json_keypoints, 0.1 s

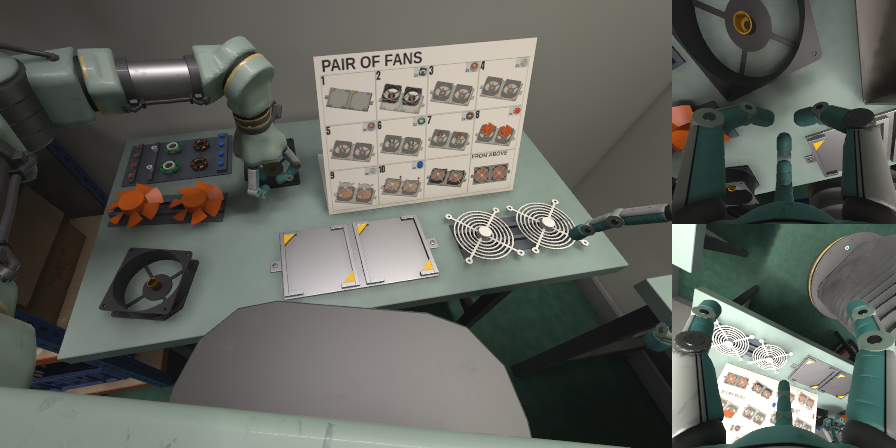R 297 -356 195, 0 0 -100, -24 97 0, 142, tips 0 -82 147, 71 41 147, -71 41 147. L 528 179 59, 0 0 -100, 34 -94 0, 25, tips 0 21 133, 18 -10 132, -18 -10 132. Base. Camera 97 5 545, 57 5 -82, 8 -100 0
{"right": {"points": [296.7, -356.3, 315.1, 316.2, -435.0, 195.1, 277.9, -277.5, 195.1], "thumb": [0.0, -81.8, 146.7], "index": [70.7, 40.8, 146.7], "middle": [-70.7, 40.8, 146.7]}, "left": {"points": [527.7, 178.6, 179.2, 535.4, 157.4, 59.3, 519.9, 199.7, 59.2], "thumb": [0.0, 20.6, 132.7], "index": [17.8, -10.1, 132.2], "middle": [-17.8, -10.1, 132.2]}, "base": [0.0, 0.0, 0.000]}

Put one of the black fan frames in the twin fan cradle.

{"right": {"points": [296.9, -356.2, 315.1, 316.3, -435.0, 195.2, 278.0, -277.5, 195.0]}, "left": {"points": [558.1, 186.3, 189.1, 565.8, 165.1, 69.1, 550.4, 207.4, 69.1], "thumb": [0.0, 20.7, 132.7], "index": [18.3, -10.0, 132.2], "middle": [-18.3, -10.0, 132.2]}}
